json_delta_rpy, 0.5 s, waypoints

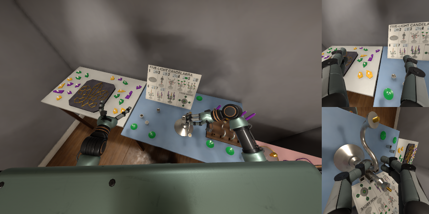R 392 -187 959, 12 65 -75, 11 74 66, 23, tips 0 -20 145, 12 20 147, -12 20 147. L 451 243 1062, 97 -8 -25, -12 -98 -17, 126, tips 0 75 145, 12 -74 147, -12 -74 147. Base. Camera 121 -2 1567, 54 -1 -84, -2 -100 0

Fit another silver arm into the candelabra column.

{"right": {"position": {"x": -0.7, "y": -21.5, "z": 34.9}, "rotation": {"roll": -2.0, "pitch": -6.0, "yaw": 2.0}, "grip": 0.19, "thumb": {"thumb_x": 0.0, "thumb_y": -0.7, "thumb_z": 0.0}, "index": {"index_x": 0.0, "index_y": 0.2, "index_z": 0.0}, "middle": {"middle_x": 0.0, "middle_y": -0.2, "middle_z": -0.1}}, "left": {"position": {"x": 0.1, "y": -0.2, "z": 0.0}, "thumb": {"thumb_x": 0.0, "thumb_y": 0.1, "thumb_z": 0.0}}, "base": {"forward": 0.0, "left": 0.2, "turn_left": 0.0}}
